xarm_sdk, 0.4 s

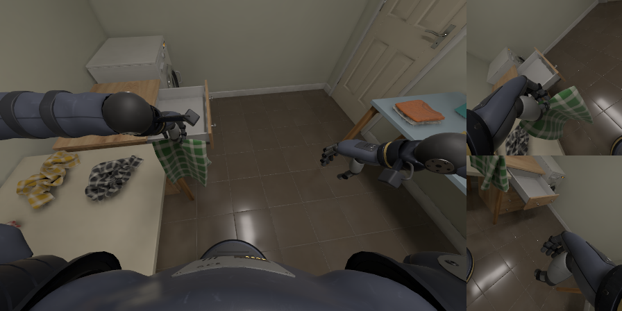R 364 -308 1053, 0 0 -100, 86 51 0, 40, tips 14 19 124, 21 74 125, 4 75 125, -12 75 122, -28 77 109. L 443 167 1092, 0 0 -100, -100 -1 0, 0, tips 17 -46 121, 23 -61 126, 4 -60 125, -13 -55 122, -28 -56 110. Base. Head 0 55. Camera 122 -1 1469, 57 0 -82, 0 -100 0
right.set_servo_cartesian([363.7, -308.3, 1052.8, 180.0, 0.1, 120.7])
right.set_gripper_position(357)
right.move_thumb(14.5, 19.1, 124.1)
right.move_index(21.1, 74.1, 125.3)
right.move_middle(3.9, 74.6, 125.1)
right.move_ring(-12.5, 74.6, 121.7)
right.move_little(-27.7, 76.9, 109.4)
left.set_servo_cartesian([442.8, 167.4, 1092.4, -179.9, -0.1, -89.2])
left.set_gripper_position(0)
left.move_thumb(17.3, -46.1, 121.1)
left.move_index(23.2, -60.7, 125.6)
left.move_middle(3.7, -59.7, 125.1)
left.move_ring(-12.7, -54.9, 122.0)
left.move_little(-27.6, -55.9, 109.6)
base.move(0.0, 0.0, 0.0)
head.move(0.0, 55.0)

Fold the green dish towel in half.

right.set_servo_cartesian([364.7, -307.4, 1052.7, 180.0, 0.1, 120.7])
right.set_gripper_position(356)
right.move_thumb(14.6, 18.9, 124.2)
right.move_index(21.1, 73.7, 125.2)
right.move_middle(4.0, 74.6, 125.1)
right.move_ring(-12.4, 74.1, 121.7)
right.move_little(-27.7, 76.6, 109.4)
left.set_servo_cartesian([443.0, 168.4, 1092.3, -179.9, -0.1, -89.2])
left.move_thumb(20.0, -74.8, 104.0)
left.move_index(19.9, -39.4, 116.0)
left.move_middle(4.6, -49.1, 120.1)
left.move_ring(-12.0, -54.5, 122.0)
left.move_little(-27.6, -55.8, 109.6)
base.move(17.3, 0.0, 0.0)
head.move(-0.1, 55.0)
